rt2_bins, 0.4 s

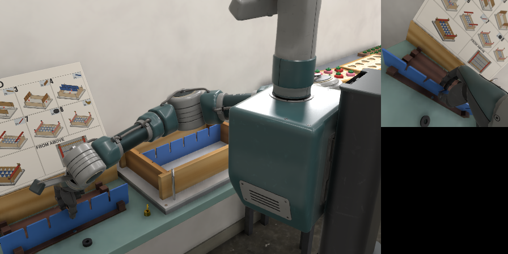R 521 235 44, 7 -1 -100, 98 -18 7, 12, tips 15 33 124, 23 60 125, 6 60 125, -10 40 66, -21 39 59. Base. Camera -253 630 660, 60 -67 -43, -76 -65 -3

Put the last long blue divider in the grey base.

0 128 128 128 128 128 128 255 128 137 127 126 119 126 127 123 128 128 128 128 128 128 128 128 128 128
